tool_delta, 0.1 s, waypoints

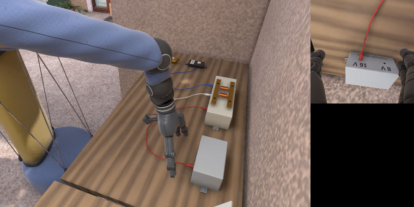R 82 599 477, 26 96 -12, 26 5 97, 152, tips 0 -92 176, 15 90 178, -15 90 178. Camera 707, 1 63 77, 100 -1 0

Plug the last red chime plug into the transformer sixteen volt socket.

R508501486501491500500t500500500i500500500m500501500
